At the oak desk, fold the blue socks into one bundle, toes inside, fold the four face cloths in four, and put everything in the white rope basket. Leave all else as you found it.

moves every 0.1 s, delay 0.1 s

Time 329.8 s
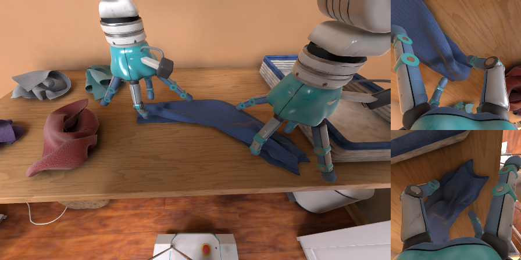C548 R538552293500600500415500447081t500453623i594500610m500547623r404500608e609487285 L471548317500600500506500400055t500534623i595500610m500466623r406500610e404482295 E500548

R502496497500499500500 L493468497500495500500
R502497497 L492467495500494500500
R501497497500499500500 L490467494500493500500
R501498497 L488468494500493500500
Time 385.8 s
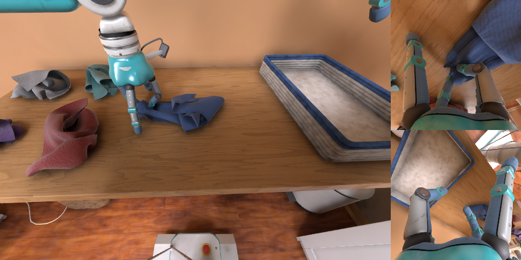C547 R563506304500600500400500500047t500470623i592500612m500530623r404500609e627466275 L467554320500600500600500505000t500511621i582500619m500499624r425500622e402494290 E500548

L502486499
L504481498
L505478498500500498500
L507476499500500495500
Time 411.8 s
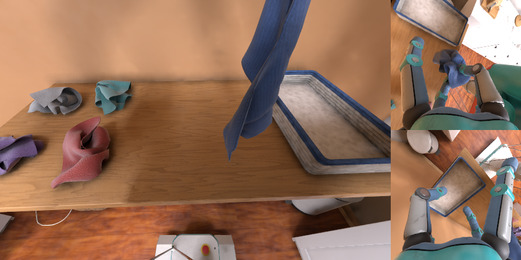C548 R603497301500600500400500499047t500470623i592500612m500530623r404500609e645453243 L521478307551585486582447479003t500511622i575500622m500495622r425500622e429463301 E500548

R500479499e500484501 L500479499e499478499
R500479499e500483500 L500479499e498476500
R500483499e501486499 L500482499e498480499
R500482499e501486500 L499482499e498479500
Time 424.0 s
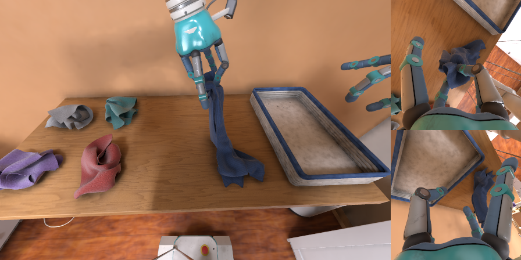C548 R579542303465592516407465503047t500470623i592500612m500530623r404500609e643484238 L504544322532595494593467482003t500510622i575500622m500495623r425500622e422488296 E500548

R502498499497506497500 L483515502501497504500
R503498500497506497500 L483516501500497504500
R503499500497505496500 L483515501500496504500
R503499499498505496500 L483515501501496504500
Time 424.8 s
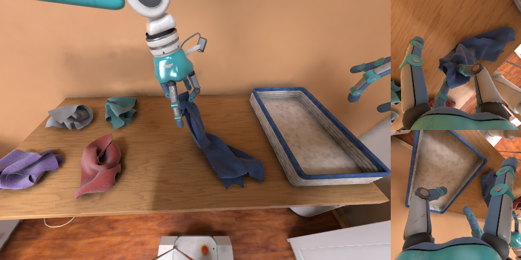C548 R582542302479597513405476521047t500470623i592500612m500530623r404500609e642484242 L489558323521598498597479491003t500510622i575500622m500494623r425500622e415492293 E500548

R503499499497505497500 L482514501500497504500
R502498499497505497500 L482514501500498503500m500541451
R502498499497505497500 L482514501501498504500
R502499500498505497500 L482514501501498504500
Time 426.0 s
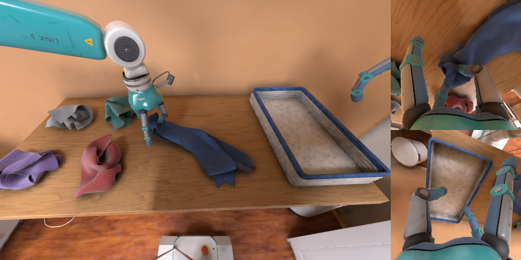C548 R586542303497600503411496545047t500470623i592500612m500530623r404500609e638486250 L465578325504600500600496499003t500510622i575500622m500494623r425500622e407497289 E500548

R501498499499503498500 L488507500500499502500
R501498499499502498500 L492505499500499502500
L496502499
hold
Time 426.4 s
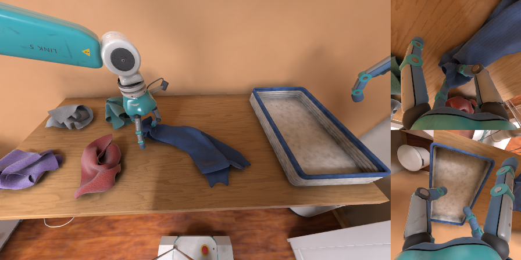C548 R586542303500600501413500549047t500470623i592500612m500530623r404500609e638486251 L459582326500600500600500500003t500510622i575500622m500494623r425500622e405499288 E500548

hold
hold
R494500498500502500500t500504500m500495500
R487501498500504500500t500512500m500489500
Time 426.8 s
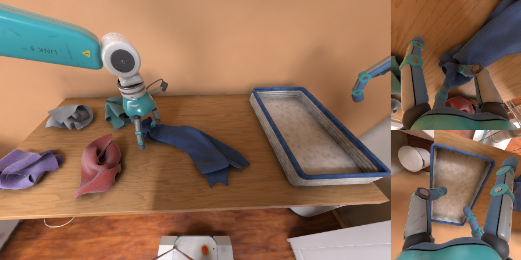C548 R586542303500600500413500550047t500470623i592500612m500530623r404500609e637486252 L459582326500600501600500500003t500510622i575500622m500494623r425500622e405499288 E500548

R480502497500506500500t500509497i503500497m500486495r501500500
R475503496500507500500t500502500i504500496m500497500r499500499
R471505495500509501500t500502499m500496499r499500499
R468506494501510501500t500515494i503500498m500481491r499500499
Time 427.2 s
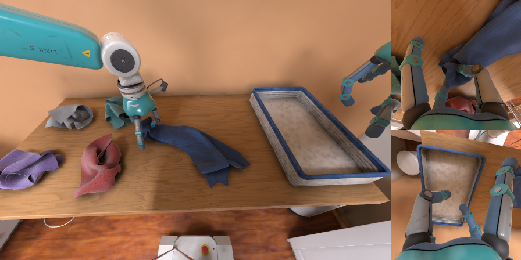C548 R577544302500600500419500558028t500478622i592500612m500520622r406500611e634491256 L459582326500600501600500500003t500510622i575500622m500494623r425500622e405499288 E500548

R466507493500510500500t500501501i504500496m500499501r498500498
R466507493500510500500t500505499i503500497m500492497r499500499
R467508493500511500500t500512493i500500499m500482489r501500500
R467509492500511500500t500498502i502500498m500506503r497500497
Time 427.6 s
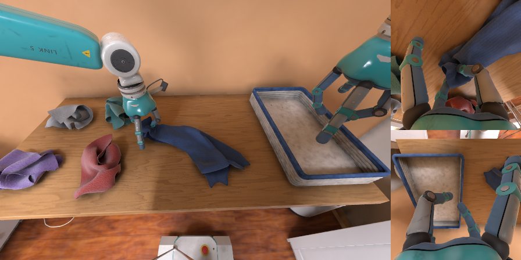C548 R562547299500600501429500570014t500484621i594500610m500512620r407500611e626499263 L459582326500600501600500500003t500510622i575500622m500494623r425500622e405499288 E500548

R468509492500510501500r497500497
R468509492500510501500i502500499r494500495
R468509491500512500500t500495502e476514512
R468510490500512500500r497500497e477507515
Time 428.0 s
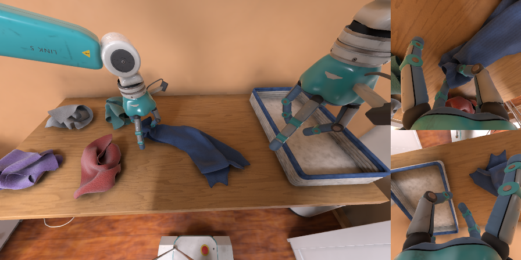C548 R548552296500600500441500581021t500482623i596500608m500517623r406500611e616507268 L459582326500600501600500500003t500510622i575500622m500494623r425500622e405499288 E500548

R467510489500512500500e476509513
R466510488500513500500r499500499
R466511486500514501500r498500498e471516506
R467512486500514501500r498500498e474509508
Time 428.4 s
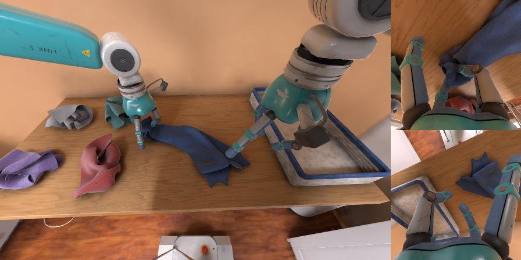C548 R533557291500600500458500591024t500481623i596500609m500518623r406500611e604512273 L459582326500600501600500500003t500510622i575500622m500494623r425500622e405498288 E500548

R469514487500513500500r497500497e474509506
R472515488500513500500
R476517489500513501500
R480518491500513501500
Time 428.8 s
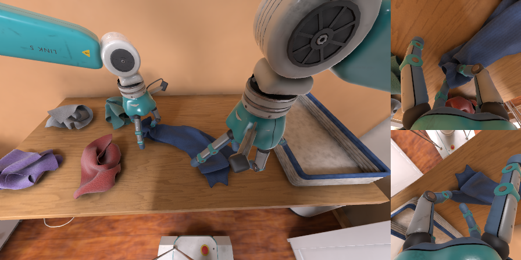C548 R520564286500600500477500597024t500481623i596500609m500518623r406500611e592517275 L459582326500600501600500500003t500510622i575500622m500494623r425500622e405498288 E500548

R485520493500510500500
R489521495501505500500
R493519497501503500500
R496514498500502500500
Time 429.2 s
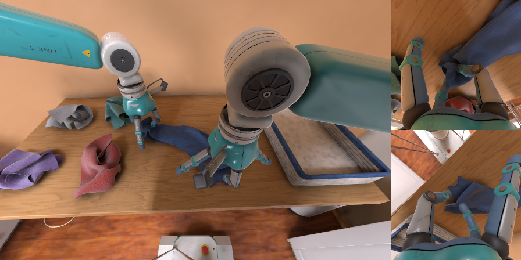C548 R514574284501600501490499599024t500481623i596500609m500518623r406500611e585524271 L459582326500600501600500500003t500510622i575500622m500494623r425500622e405499288 E500548

R498507499
hold
hold
hold
R500501499500501500500
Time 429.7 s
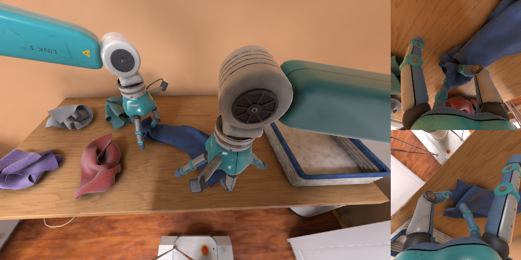C548 R513576284500600500491500600024t500481623i596500609m500518623r406500611e584525271 L459582326500600501600500500003t500510622i575500622m500494623r425500622e405498288 E500548

R500503498
R500506497
R500509498
R499510498
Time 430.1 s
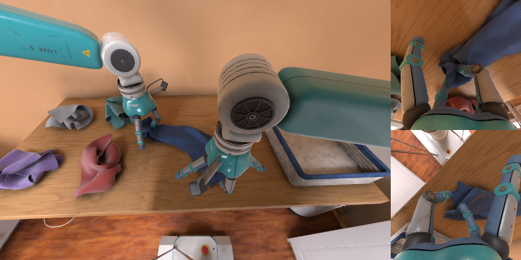C548 R513579283500600500491500600024t500481623i596500609m500518623r406500611e584526270 L459582326500600501600500500003t500510622i575500622m500494623r425500622e405498288 E500548

R499510498
R500510498500500501500
R500510499
R500510499
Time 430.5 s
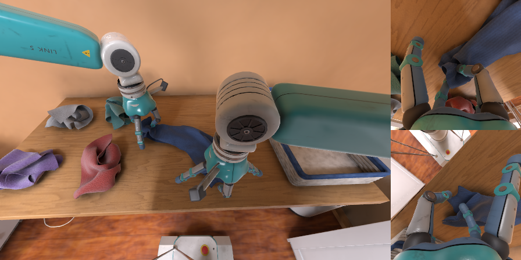C548 R513584283500600500491500600024t500481623i596500609m500518623r406500611e584527268 L459582326500600501600500500003t500510622i575500622m500494623r425500622e405498288 E500548

R500509499
R500507499
R500505500
R500502499
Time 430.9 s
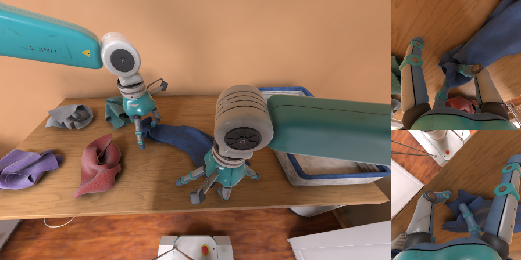C548 R513587283499600501492499600023t500481623i596500609m500517622r406500611e584528267 L459582326500600501600500500003t500510622i575500622m500494623r425500622e405498288 E500548

Rm500502501
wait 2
Rt500505500m500497501r498500498
hold
Rt500505500m500497501
Rt500505500m500496501
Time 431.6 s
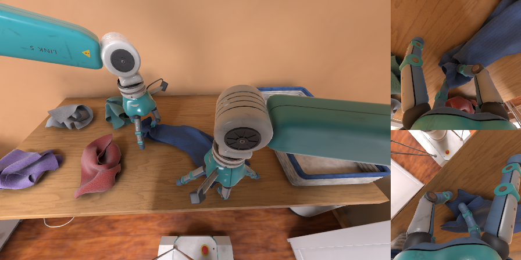C548 R513587283499600501492499600018t500484623i596500609m500516622r407500611e584528267 L459582326500600501600500500003t500510622i575500622m500494623r425500622e405499288 E500548

Rt500505500m500497501r497500497
Rt500505500m500496501
Rt500505500m500496501
Rt500505500m500497501
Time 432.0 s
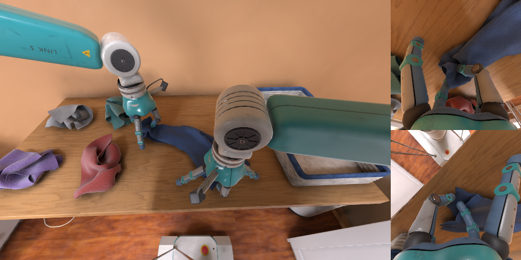C548 R513587283499600501492499600008t500490623i596500609m500511622r407500611e584528267 L459582326500600501600500500003t500510622i575500622m500494623r425500622e405499288 E500548

Rt500505500m500497501
Rt500505500m500497501
Rt500505500m500497501
Rt500505500m500496503
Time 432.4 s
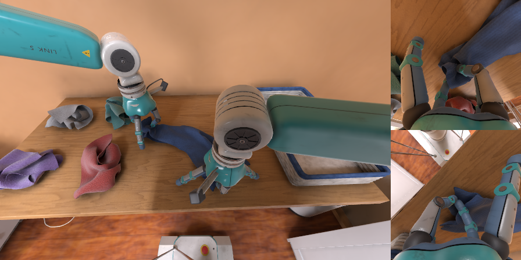C548 R513587283499600501492499600000t500495623i596500609m500506622r407500611e584528267 L459582326500600501600500500003t500510622i575500622m500494623r425500622e405499288 E500548

Rt500506499m500495502
Rm500494501
Rt500519488i499500501m500479486r498500498
Rt500532475i497500503m500461465r501500500
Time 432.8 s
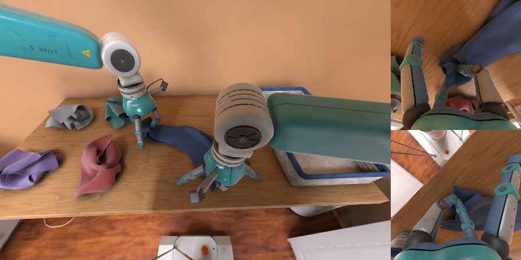C548 R513587283499600501491499600000t500494626i596500609m500502626r407500611e584528267 L459582326500600501600500500003t500510622i575500622m500494623r425500622e405499288 E500548

Rt500540461i494500505m500453443r503500502
Rt500539462i493500505r504500503
Ri494500504m500454444r503500502
Ri495500504r502500501
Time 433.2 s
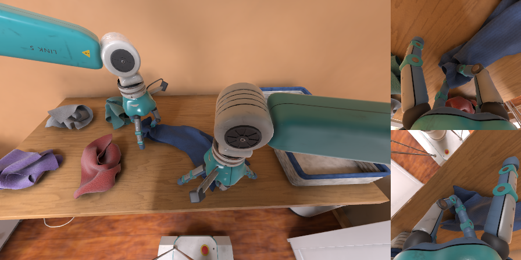C548 R513587283499600501492499600000t500496625i591500613m500501625r412500616e584528267 L459582326500600501600500500003t500510622i575500622m500494623r425500622e405499288 E500548

Ri494500504
Rr499500499
Ri495500503
Ri496500503r497500498
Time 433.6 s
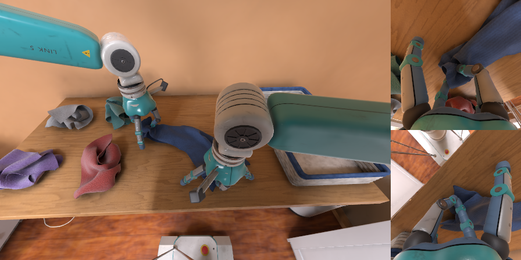C548 R513587283499600501492499600000t500496625i584500618m500502625r418500619e584528267 L459582326500600501600500500003t500510622i575500622m500494623r425500622e405499288 E500548

Ri495500502
Ri497500501
Ri500500499
Ri498500501
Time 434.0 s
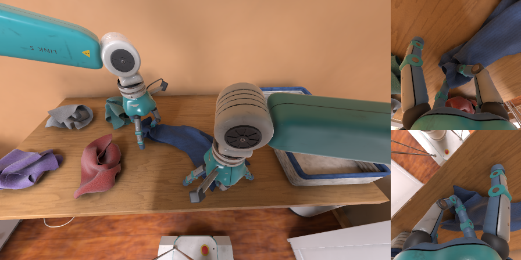C548 R513587283499600501492499600000t500496625i579500620m500502625r418500620e584528267 L459582326500600501600500500003t500510622i575500622m500494623r425500622e405499288 E500548

Ri496500502
hold
hold
R501503497t500534468i501500500m500457451r496500498
R501500497t500517484i509500495m500474475r493500495
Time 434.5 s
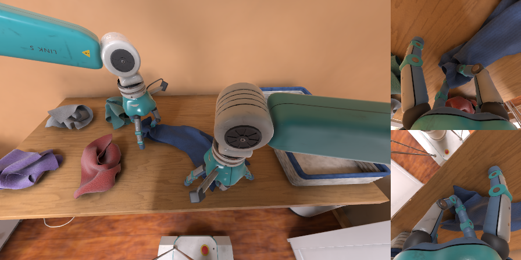C548 R513587283499600501492499600000t500496625i576500622m500502625r418500619e584528267 L459582326500600501600500500003t500510622i575500622m500494623r425500622e405499288 E500548

R501497498t500493497i514500492m500501493r489500492
R501493499t500485499i516500489m500518498r492500494
R500490500i513500491r493500495
R500491500i509500493r495500495
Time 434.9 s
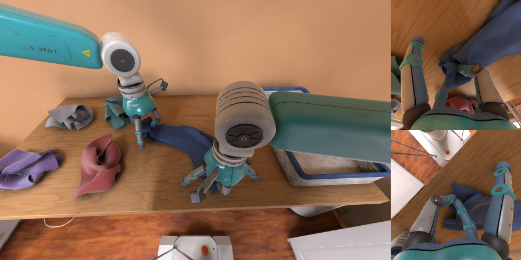C548 R513585283499600500491500600000t500490623i588500615m500503621r409500613e584528267 L459582326500600501600500500003t500510622i575500622m500494623r425500622e405498288 E500548

R500493501t500496500
R500495503r497500497
R500497504m500501500r498500498
R500498503r498500498
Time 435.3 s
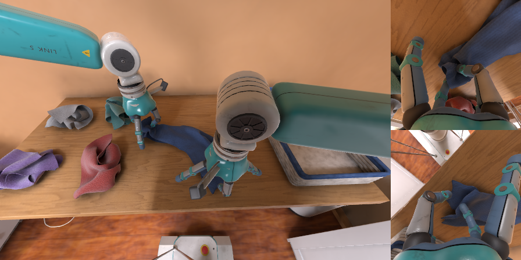C548 R513583284499600500491500600026t500481623i596500609m500519623r407500612e584527268 L459582326500600501600500500003t500510622i575500622m500494623r425500622e405498288 E500548

hold
Rr498500498
Rr498500498
Rr498500498
R500499500
R499501502503500500500
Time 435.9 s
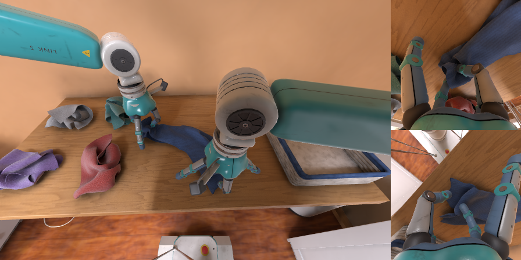C548 R513583285499600500492500600026t500480623i596500608m500519623r410500613e584527269 L459582326500600501600500500003t500510622i575500622m500494623r425500622e405498288 E500548

R498504504505500500500r496500497
R499506503505500500500
R500507501503500500500
R500508500r497500497e501500500
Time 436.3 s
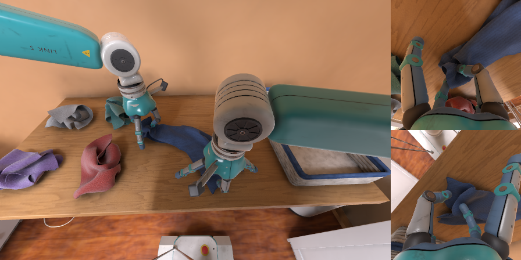C548 R513584286500600506491494599026t500480623i596500608m500519623r408500613e584527268 L459582326500600501600500500003t500510622i575500622m500494623r425500622e405498288 E500548

R500507500r497500497
R500504500r497500497
Rr498500498
hold
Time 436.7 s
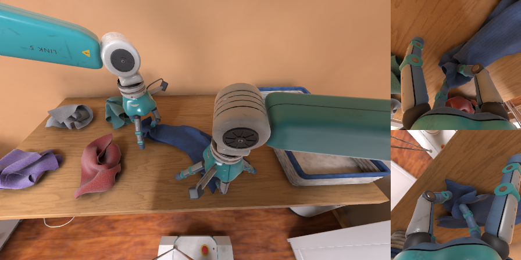C548 R513587287499600506491494599024t500482622i596500608m500519623r408500612e583527269 L459582326500600501600500500003t500510622i575500622m500494623r425500622e405499288 E500548

hold
Rt500503501m500495500r496500496
hold
Rt500503501
Rt500504501m500495500
Rm500495500
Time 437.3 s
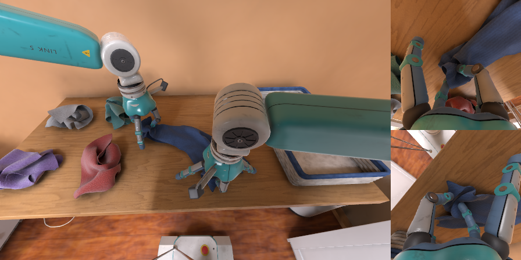C548 R513587287499600507491493599016t500486623i596500608m500515623r408500612e583527269 L459582326500600501600500500003t500510622i575500622m500494623r425500622e405499288 E500548

Rt500504500
Rt500504500m500495500
Rt500504500m500495500
R501502498500500500500t500504500m500497500
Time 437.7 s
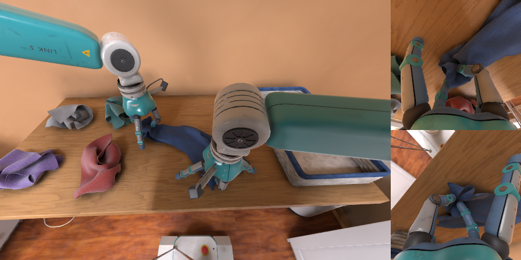C548 R512587287499600507491493599007t500491623i596500608m500511623r408500612e583527269 L459582326500600501600500500003t500510622i575500622m500494623r425500622e405498288 E500548

R501502498t500504500m500501500
Rt500504500
Rt500504500
Rt500504500
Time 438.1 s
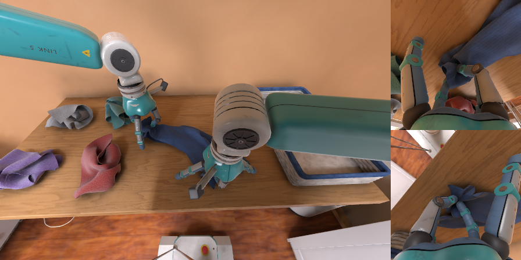C548 R512587287499600507491493599003t500495623i596500608m500511623r408500612e584527269 L459582326500600501600500500003t500510622i575500622m500494623r425500622e405498288 E500548

Rt500504500
Rt500505500
Rt500512492i499500501m500481489r497500498
Rt500524480i496500503m500465472r499500500
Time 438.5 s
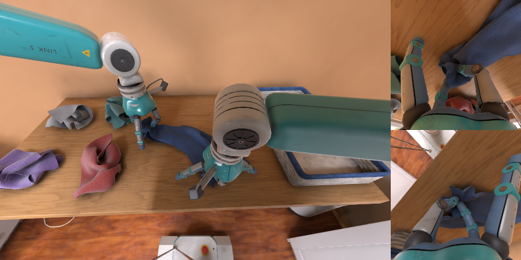C548 R512587286499600507491493599000t500499624i596500608m500512623r408500612e584527269 L459582326500600501600500500003t500510622i575500622m500494623r425500622e405498288 E500548

Rt500531467i494500505m500457453r503500502
Rm500458454r506500504
Rt500527472i495500504m500461458r506500504
Ri495500504r503500502
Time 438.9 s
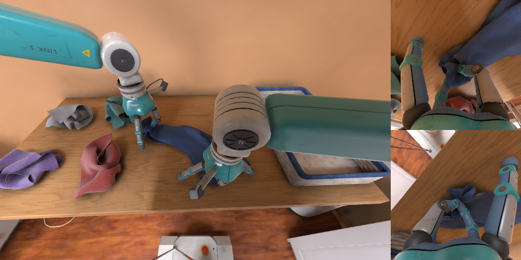C548 R513587286499600507491493599000t500503620i591500613m500509621r413500616e584527268 L459582326500600501600500500003t500510622i575500622m500494623r425500622e405498288 E500548

Ri494500504m500460457
Ri494500504r499500499
hold
Ri495500503
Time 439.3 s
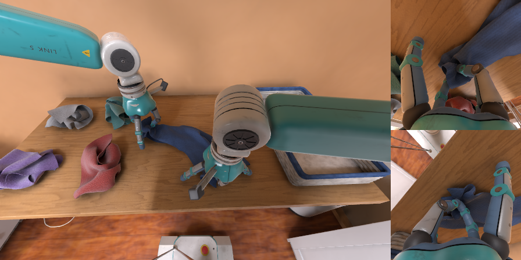C548 R513587286499600507491493599000t500503620i585500617m500509622r418500619e584527268 L459582326500600501600500500003t500510622i575500622m500494623r425500622e405498288 E500548

Rr497500498
hold
Ri498500501
Ri498500501
hold
Ri498500501
R500499500
R500496500
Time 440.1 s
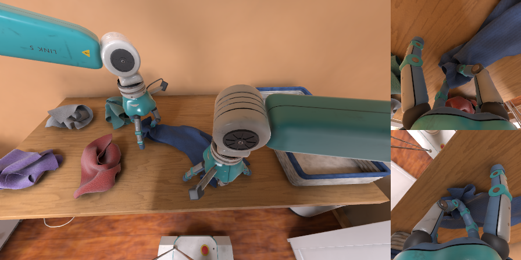C548 R513587286499600507491493599000t500503620i579500620m500509622r418500620e584527268 L459582326500600501600500500003t500510622i575500622m500494623r425500622e405498288 E500548

R500492502499500500500m500460456
R499487503498500500500i499500500
R498484503498500500500t500525474m500459455
R497483504498499500500i499500500
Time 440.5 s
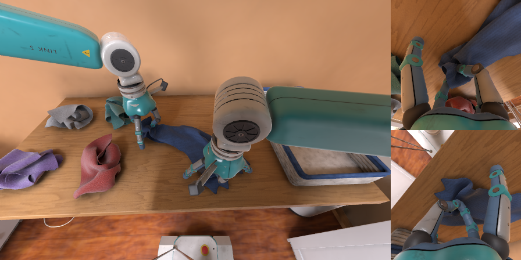C548 R512584287499600505491495600000t500505619i578500621m500510622r418500619e583526270 L459582326500600501600500500003t500510622i575500622m500494623r425500622e405498288 E500548

R497483505498499500500t500524475i498500501
R497484506498498500500
R496485507498497500500
R496485507
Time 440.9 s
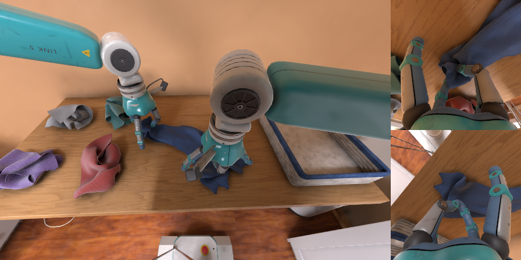C548 R511578290499600502490498599000t500505619i576500622m500510622r418500619e582524272 L459582326500600501600500500003t500510622i575500622m500494623r425500622e405498288 E500548

R496487506499498499500t500521478i497500501m500461459r499500499
R497491505t500516483i495500502m500466469r501500501
R498495502499499500500t500511489i494500502m500473478r503500502
R500497500t500505494i494500502m500481487
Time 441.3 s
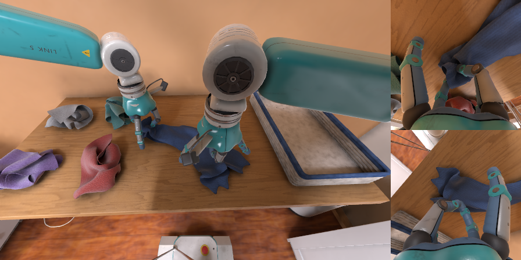C548 R510573293500600500487500599000t500504618i574500623m500510622r419500620e580521276 L459582326500600501600500500003t500510622i575500622m500494623r425500622e405498288 E500548

Rt500499499i494500502m500492495r503500501
Rt500495501i498500501m500501500r499500499
Rt500493502i528500484m500502503r482500487
Rt500480502m500513503
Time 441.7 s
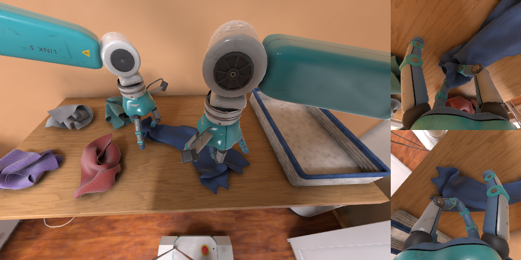C548 R510572293500600500486500599000t500499620i568500625m500508622r422500622e580521276 L459582326500600501600500500003t500510622i575500622m500494623r425500622e405498288 E500548

R500500498t500474502m500520502
R501502497t500476501m500520500r495500495
R502504496t500486501r498500498
R502504495t500495500i501500499m500507499
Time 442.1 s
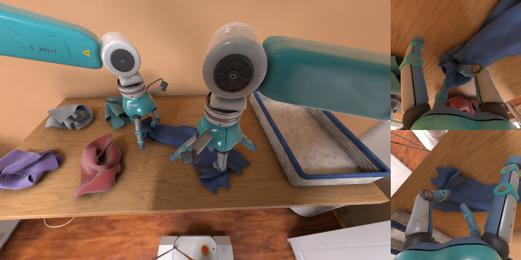C548 R510573292500600500486500599041t500472622i596500609m500526624r405500610e580522275 L459582326500600501600500500003t500510622i575500622m500494623r425500622e405498288 E500548

R502505494m500502500
R502506495t500501500
R502506496m500499500
R502506496
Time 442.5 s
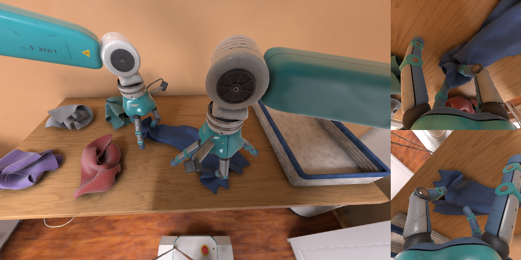C548 R511576291500600500486500599048t500470622i596500609m500530624r404500608e581523274 L459582326500600501600500500003t500510622i575500622m500494623r425500622e405498288 E500548

R502507496500499500500
R501507497500498500500t500501500m500499499
R501506497500498500500
R500504498m500499500
